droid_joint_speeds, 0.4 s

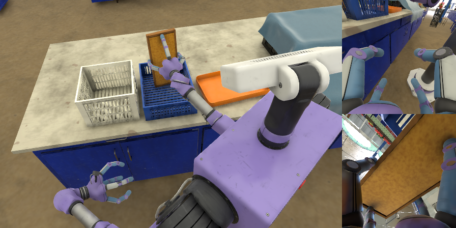R joints 21 -1 88 -40 -38 -34, 834 -357 1052, 91 -40 -7, 41 91 0, 157, tips 0 -89 179, 140 -1 163, 2 88 179, -137 1 165. L joints 18 20 59 135 -135 82, 508 224 798, -18 -92 -34, -68 -13 72, 117, tips 0 68 179, 68 0 179, 0 -68 179, -68 0 179. Camera -63 362 1854, 51 -42 -75, -68 -73 -5

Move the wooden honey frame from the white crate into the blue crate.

[0.19, -0.11, 0.15, 0.83, -1.02, -0.27, 0.27, 0.000, 0.000, 0.000, 0.000, 0.000, 0.000, -0.004, -0.001, -0.002, 0.005, 0.001, 0.005, 0.00, 0.00, 0.00, 0.00, 0.00, 0.00, 0.40, 0.000, 0.000, 0.000, 0.000, 0.000, 0.000, 0.000, 0.000, 0.000, 0.000, 0.000, 0.000]
